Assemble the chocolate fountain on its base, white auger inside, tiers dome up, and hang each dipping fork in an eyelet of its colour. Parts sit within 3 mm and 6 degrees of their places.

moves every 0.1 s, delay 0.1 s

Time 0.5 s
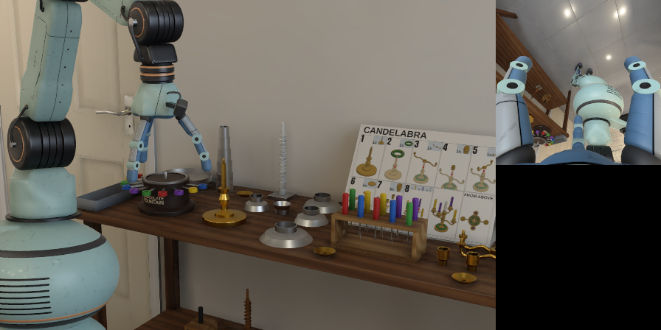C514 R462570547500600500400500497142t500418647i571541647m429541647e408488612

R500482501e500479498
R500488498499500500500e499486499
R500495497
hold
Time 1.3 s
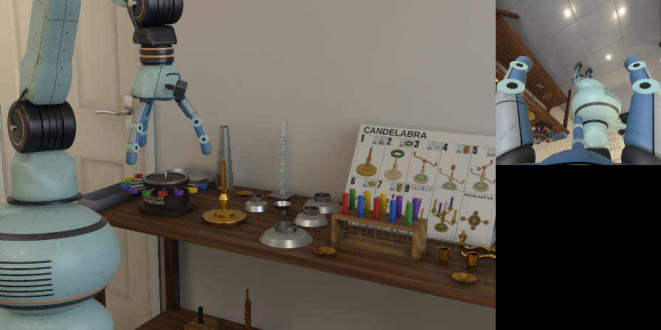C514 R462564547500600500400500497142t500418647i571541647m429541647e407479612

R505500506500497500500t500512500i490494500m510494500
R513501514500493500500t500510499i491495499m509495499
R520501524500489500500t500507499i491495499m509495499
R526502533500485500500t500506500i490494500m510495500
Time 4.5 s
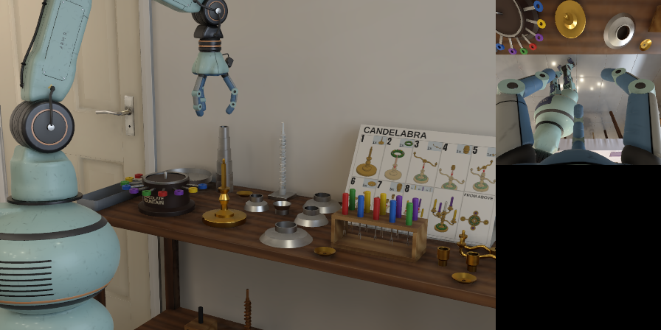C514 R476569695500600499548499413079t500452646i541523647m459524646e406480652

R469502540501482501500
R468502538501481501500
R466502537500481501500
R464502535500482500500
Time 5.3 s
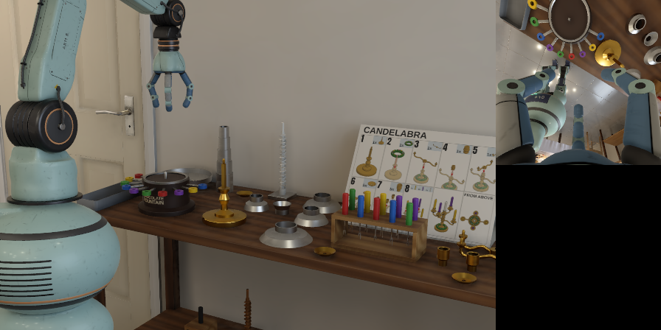C514 R446571727501600499588499453079t500452646i541523647m459524646e399481660

R456502527500481501500
R455502524500482501500
R453502523501481501500
R452502520501481501500
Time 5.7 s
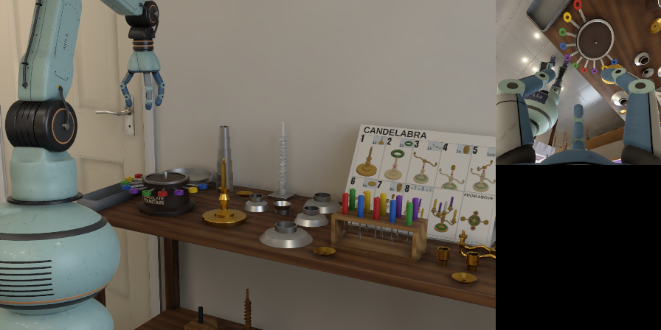C514 R424572741500600499599500484079t500452646i541523647m459524646e395482664

R451502518500482501500
R450502516500482501500
R449502514501481501500
R448501511501481500500
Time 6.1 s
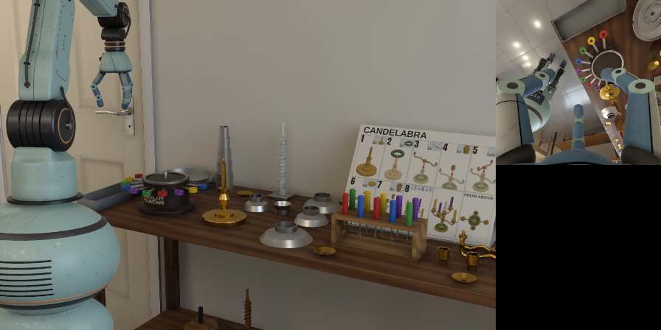C514 R402573748500600499599500512079t500452646i541523647m459524646e390483667

R447501508500481500500
R447502505500481501500
R448502503500482501500
R453501501500484501500
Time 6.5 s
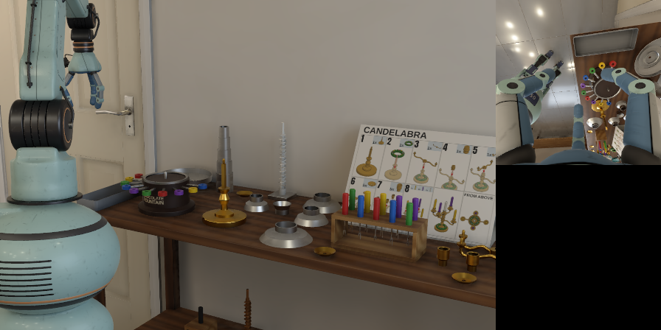C514 R379574752501600500591499541079t500452646i541523647m459524646e383484669

R463501500500488501500
R477501499500492501500
R489501499500496501500
R497500500
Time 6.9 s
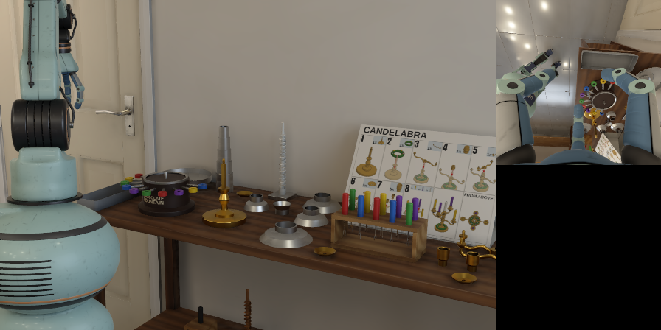C514 R365574752501600500584500555079t500452646i541523647m459524646e379485670

hold
hold
hold
B501499498
B503495491
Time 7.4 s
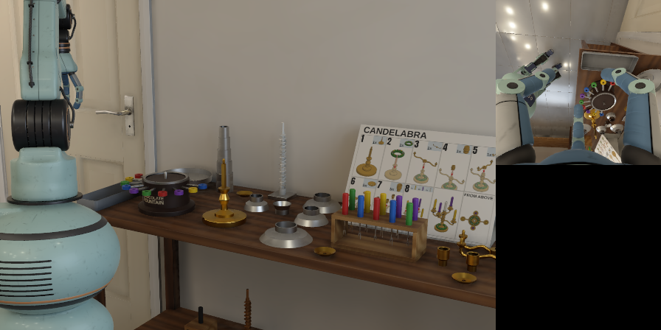C514 R364574752500600500583500555079t500452646i541523647m459524646e379485671

B506489480
B509483470
B512477461
B514473454
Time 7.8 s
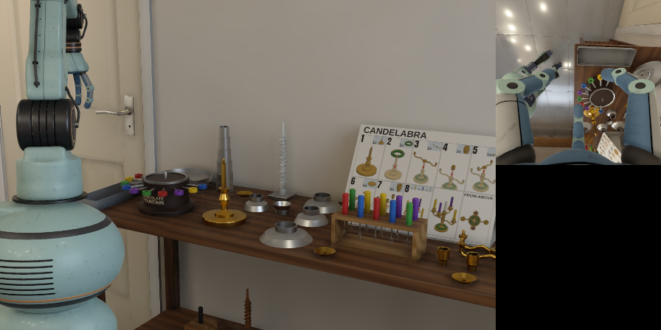C514 R375574755500600500586500551079t500452646i541523647m459524646e385485673

B515469447
B516467442
B517465439
B518464437
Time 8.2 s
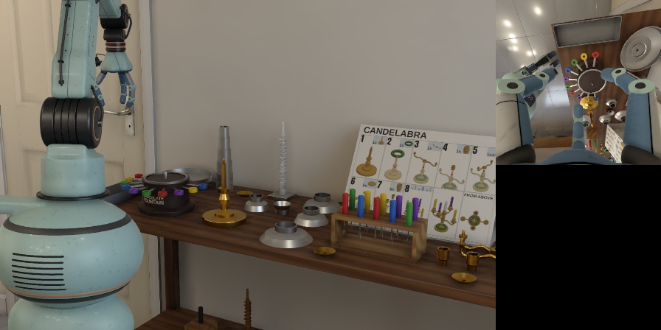C514 R408574762500600500593500536079t500452646i541523647m459524646e404485679

B518464437
B517465440
R499500499 B516467443
B515471448
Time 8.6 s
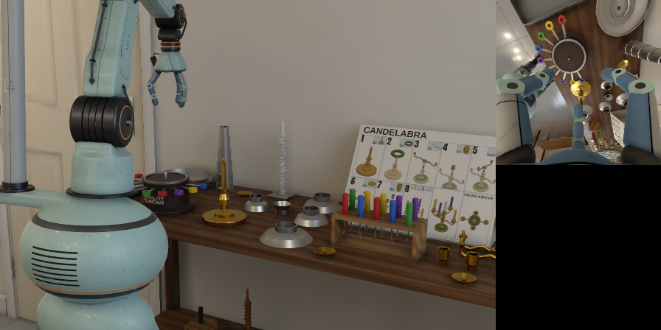C514 R448574763500600500598500518079t500452646i541523647m459524646e429485682

B513475456
B510480465
B508485474
B505491484
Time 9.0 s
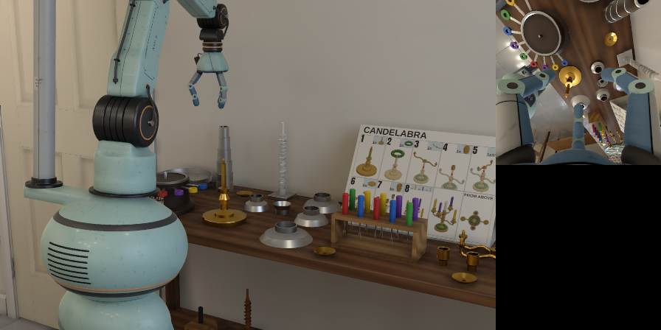C514 R474574759499600500600501505079t500452646i541523647m459524646e447485682

B502496493
hold
hold
hold
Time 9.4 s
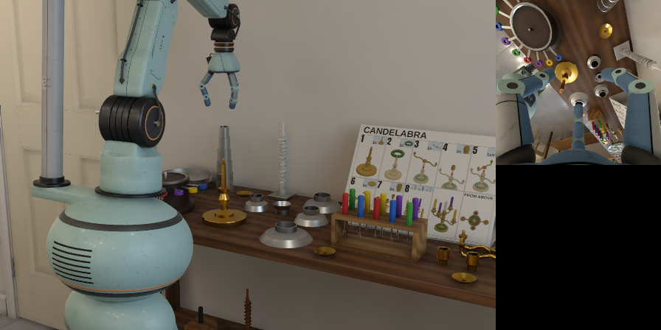C514 R483574757500600500600500501079t500452646i541523647m459524646e451485681

hold
R499502502
R496505504500499500500
R492511510500496500500
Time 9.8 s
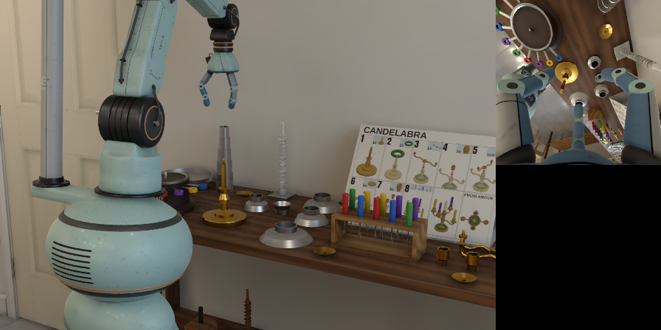C514 R482574757500600500600500501079t500452646i541523647m459524646e450485681

R487519517500493500500
R482526525500490500500
R479531530500487500500
R478532531501486500500
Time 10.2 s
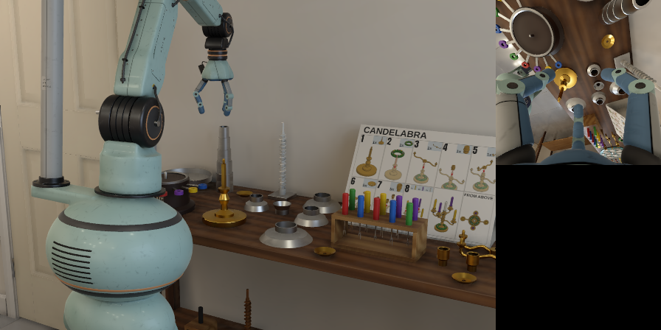C514 R477582764500600499599500511079t500452646i541523647m459524646e451488688

R478533531501485500500
R479533531501484500500
R480534532501483500500
R480534532500483500500
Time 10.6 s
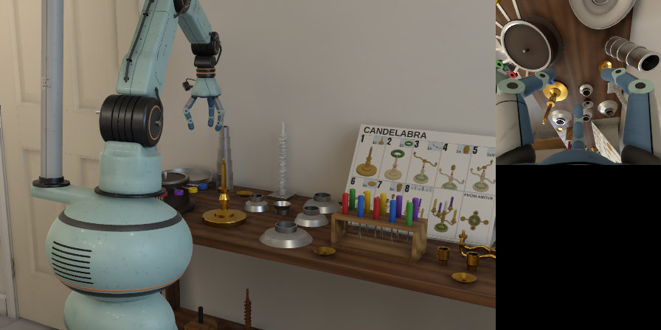C514 R467597778500600500594500534079t500452646i541523647m459524646e450498702

R481533532501483501500
R481533532501483501500
R482534533501483500500
R482534534501483500500
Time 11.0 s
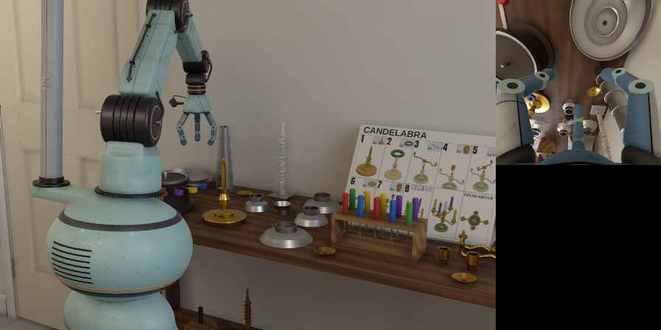C514 R459612793500600499582501557079t500452646i541523647m459524646e447511716

R482534533501484500500
R483534533501486500500
R485533533501487500500
R487529528501489500500
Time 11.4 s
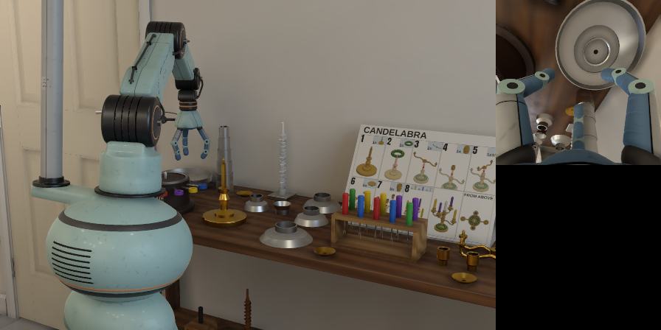C514 R451627807500600499566500575079t500452646i541523647m459524646e444530728

R490523522501492500500
R494514514501495500500
R497507508
R499502503
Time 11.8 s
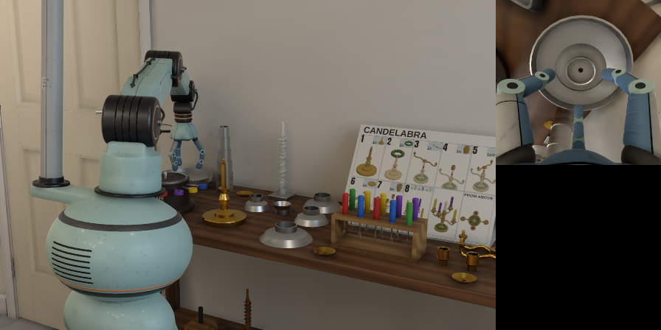C514 R446637817500600500556500583079t500452646i541523647m459524646e441549735

hold
hold
hold
hold
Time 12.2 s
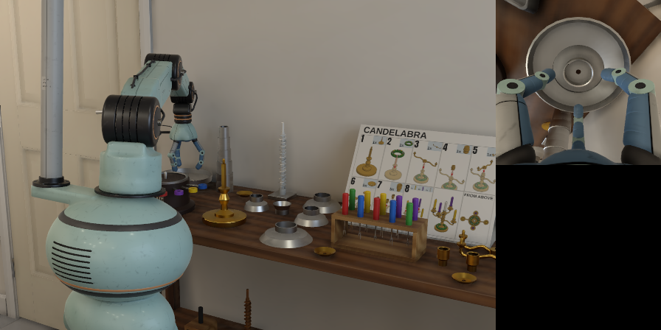C514 R446637818500600500556500583079t500452646i541523647m459524646e441550735

R501503500
R501507500
R500514500
R500520501t500506500i495497500m505497500
R501523501t500501500i498499500m502499500
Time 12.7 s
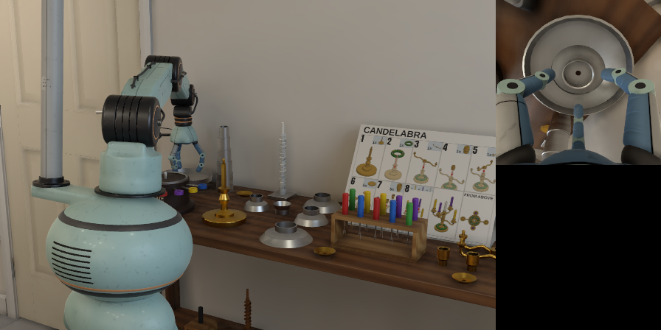C514 R446641818500600500556500583079t500452646i541523647m459524646e441552735

R501523500t500507500i491495499m509495499
R501515500i495498500m504497500
R500509500i496498500m504498500
R500504500t500504500i497498500m503498500
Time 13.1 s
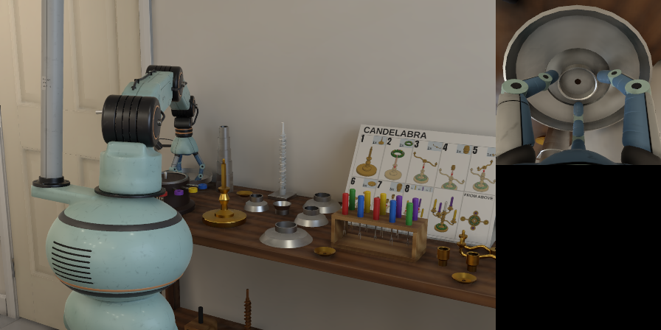C514 R446650818500600500556500583064t500459646i534520646m466520646e441559736

Rt500505499i494496499m506496499
Rt500511498i486492496m513492497
Rt500516496i480489493m519489494
hold
R500498500i482490494m517490494
R500493500500499500500t500514496i483490494
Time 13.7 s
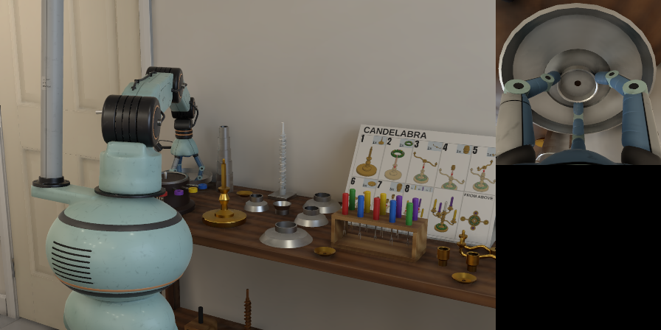C514 R446651818500600500556500583059t500461646i532518646m468519646e441559736

R499481498500498500500t500513497i484490495m516490495
R498469495500496500500i484491495
R496459487500491500500m515490495
R495456479500487500500
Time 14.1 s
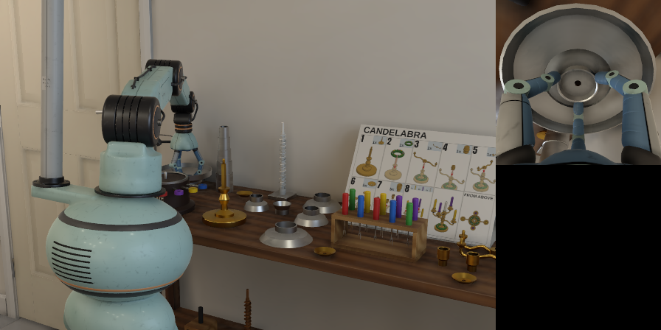C514 R446643817500600500553500585059t500461646i532518646m468519646e441552735

R493456472500485500500i485491495
R493461466500484500500
R493467462499483500500
R493472459499483500500
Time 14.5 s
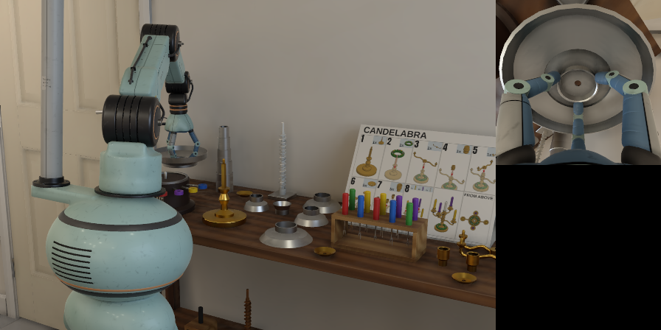C514 R443626805500600501533499594059t500461646i532519646m468519646e440526726

R494478457499483501500
R494483454499483501500
R494489452499483500500
R494494451499483500500
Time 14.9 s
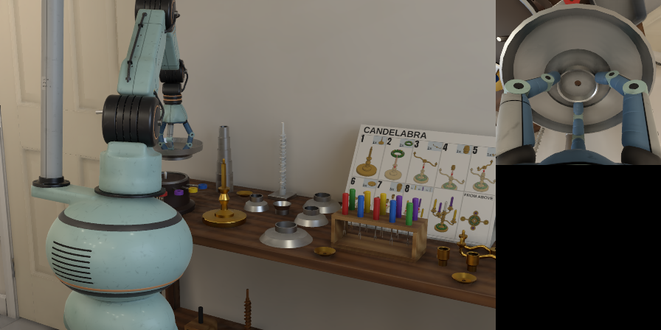C514 R441617789500600501510499599060t500461646i532519646m468519646e439506713

R495500450499484500500
R496504451499485500500
R497507459499488500500
R498508468499492500500
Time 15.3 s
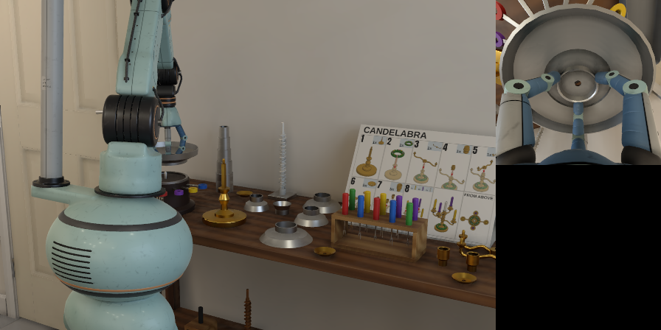C514 R438616765500600501482499598060t500461646i532519646m468519646e439495701

R499506480499495500500
R500502491
R500500497
hold
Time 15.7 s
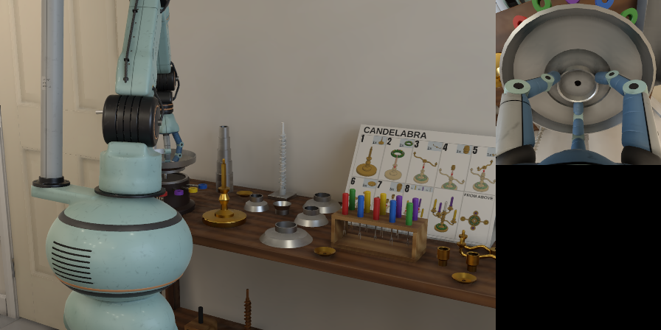C514 R438619755500600500474500596060t500461646i532518646m468519646e439492697

hold
hold
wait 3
R500501500
R501504500
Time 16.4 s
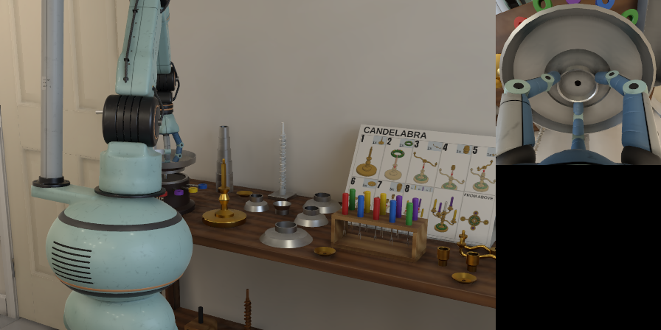C514 R438619755500600500474500597060t500461646i532518646m468519646e439492697

R501507500
R500509500
R500510500
R500510500
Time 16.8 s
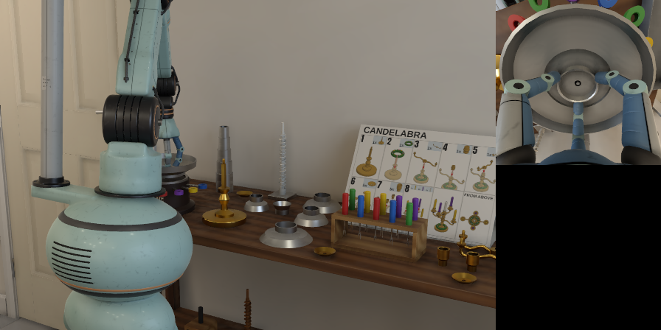C514 R438623755500600500474500597060t500461646i532518646m468519646e439494699

R500508500
R500506500
hold
hold
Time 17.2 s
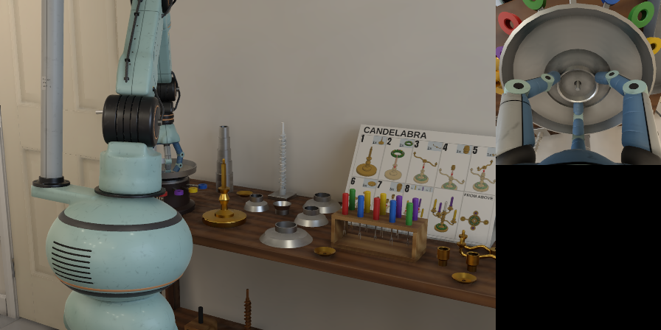C514 R438627755500600500474500597059t500461646i532518646m468519646e439496702

R500501500t500510498i489493497m511492497
Rt500503499i496498499m504497499
Rt500499500i501501500m499501500
Rt500497500i503502500m497502500
Rt500495500i504502500m496502500
Rt500494500i506503500m494503500
Rt500497500
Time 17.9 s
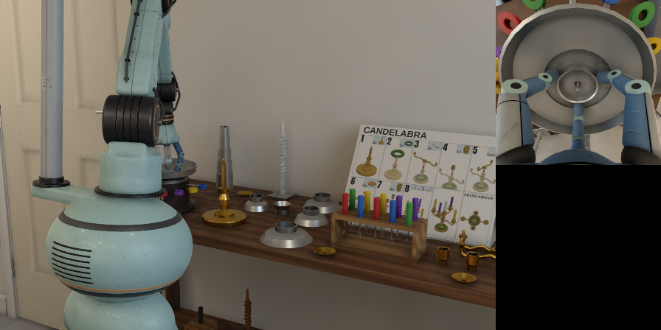C514 R438627755500600500474500597066t500457646i535520646m465520646e439496702

Rm497502500
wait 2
R499499500
R500497500
R500493500
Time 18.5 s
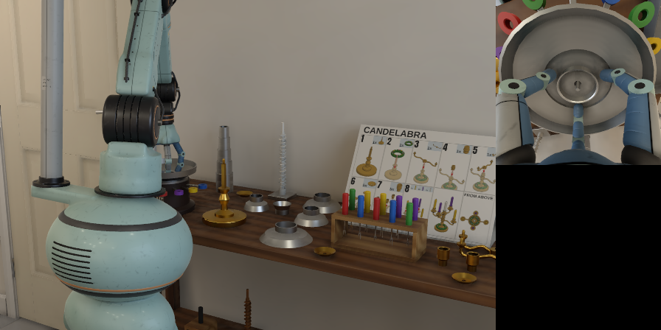C514 R438627755500600500474500597075t500454646i539523646m461523646e439496702

R500483500
R502472502t500506500i495497500m505497500
R508464509t500512500i490494500m510494500
R514461516500501500500t500512500i490494500m510494500
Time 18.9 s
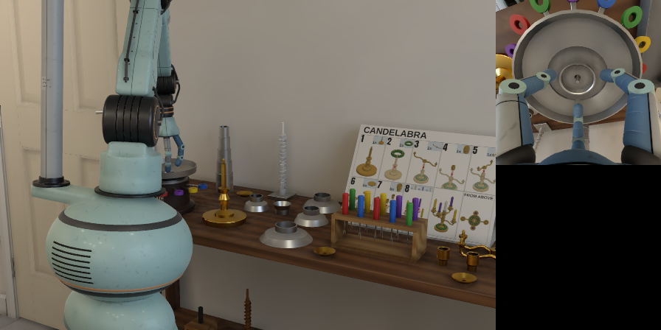C514 R438622755500600500474500597075t500454646i539522646m461523646e439492697

R520462523500502500500t500501500i498499500m502499500
R524468527499502500500t500506499i492496498m508495498
R527473531500502500500t500502500i498499500m502499500
R529477534500503500500t500508498i491495498m509495498
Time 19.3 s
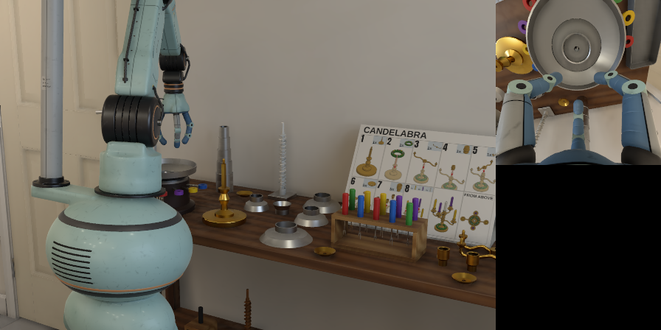C514 R446603764500600500476500597054t500464646i530517646m470517646e441490694

R530481535500503500500t500501501i500500501m500500501
R531485536500502500500t500504499i495497499m505497499
R533489537501502499500t500498501i502501501m498501501
R533493538501503499500i502501501
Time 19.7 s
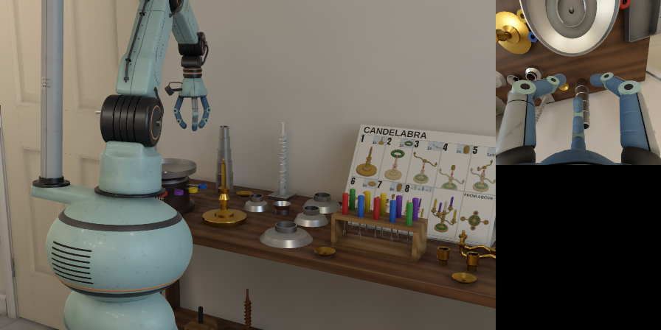C514 R460594780499600499480501598043t500470646i525514646m475514646e447497702

R532497537t500498501m497502501
R532502537501502500500
R527505532
R521506525501501500500
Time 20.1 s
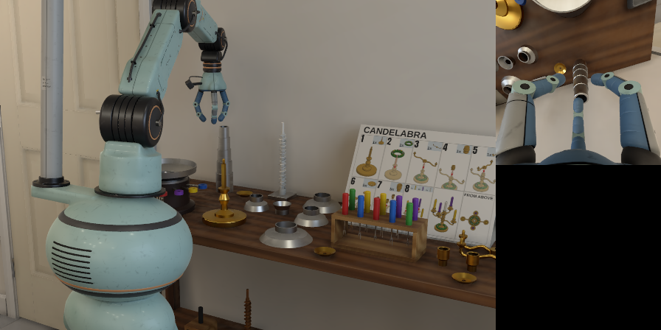C514 R472592794500600499483501599046t500468646i527515646m473515646e453511714

R513504515501501499500
R507502508
hold
R500500501500500500500
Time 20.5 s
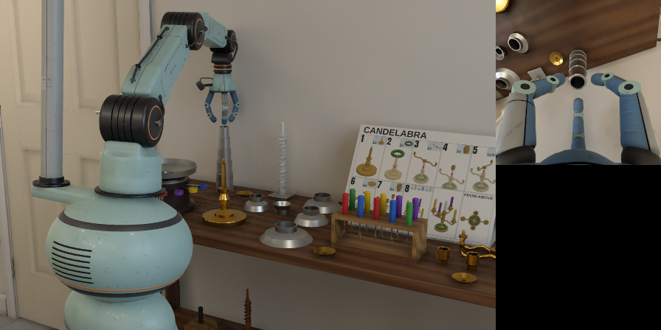C514 R480594803500600500485500599046t500468647i527515646m473516646e457521721

R500500500
hold
hold
hold
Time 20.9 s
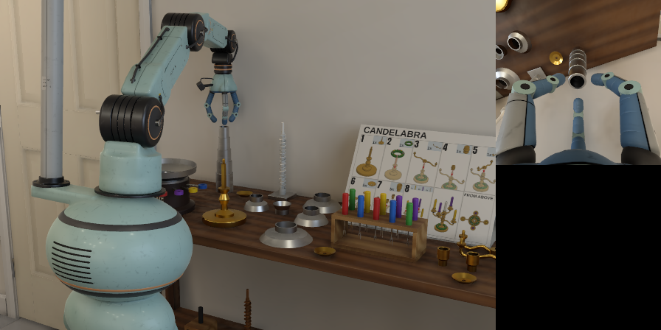C514 R481595803500600500485500599046t500468647i527515646m473516646e457522721

R500503500
R500507500t500506500i495497500m505497500
R501513500t500503500i498499500m502499500
R501518500t500509497i489494496m511494496
R501516500t500505500i496498500m504498500
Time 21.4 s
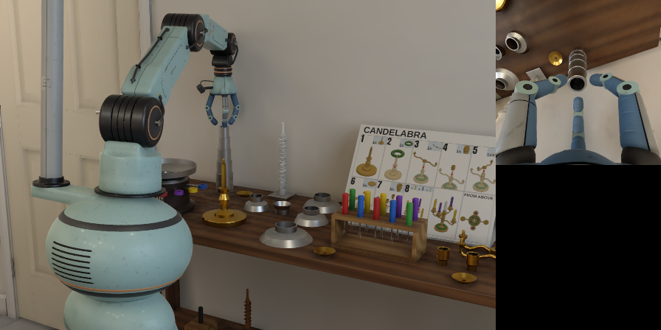C514 R481598804500600500485500599040t500472647i524514647m475514646e457522721

R501510500
Rt500501500i499500500m500500501
R500502500t500508496i488493494m511493495
Rt500515492i479488488m520488489
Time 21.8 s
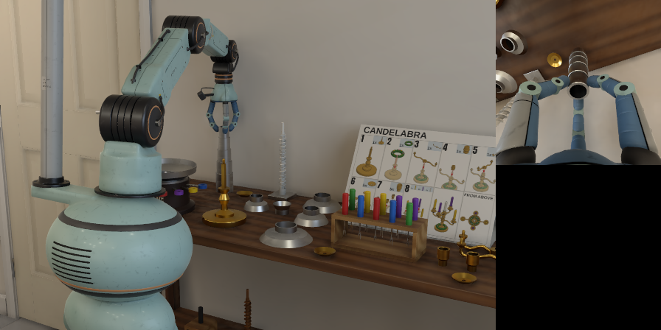C514 R481602803500600500485500599032t500476647i521512646m479512646e457523722

Rt500512495i484490492m515491492
Ri484490492
R500499500t500512495
R500497500i484490491m515491492
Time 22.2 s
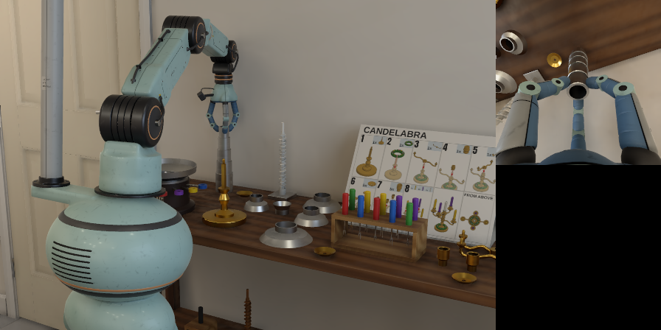C514 R481603803500600500485500599028t500477645i518511645m481511645e457523722

R500492500t500513494
R500486500t500514493i482489489m517491490
R498478498t500517492i480487488m520489489
R495469495500499500500t500518491i478486486m521488487
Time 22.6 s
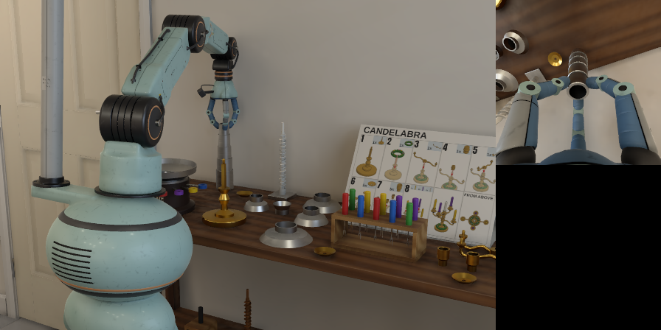C514 R481600804500600500485500599028t500477645i518511645m482511645e457523721

R490462490m520488488
R485461485500499500500
R480461480500498500500
R476462476500497500500
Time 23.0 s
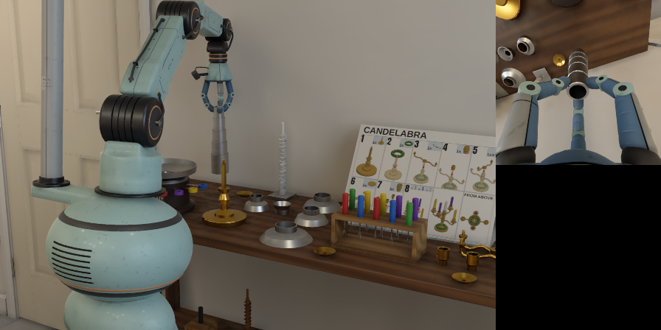C514 R476584799500600500483500599027t500477645i518511645m482511645e454513716

R473466471
R471472468499498501500
R469477466499497501500
R468483464499497500500
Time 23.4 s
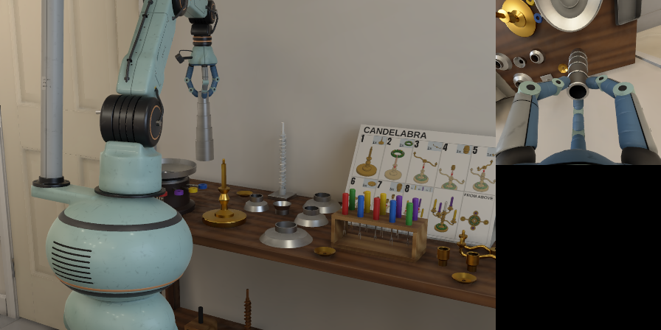C514 R464570786500600501479499598027t500477645i518511645m482511645e448498703

R467490462499498500500
R468495462500498500500
R470500463500498500500
R472504465499498501500
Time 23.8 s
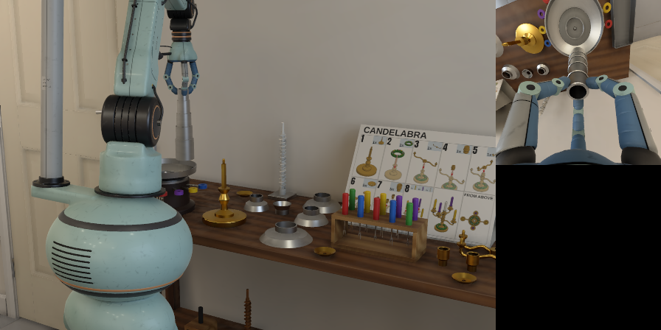C514 R449567769501600501476499597027t500477645i518511645m482511645e442486686

R476507471
R481507477499499500500
R487506483i479485486m520489489
R491504489
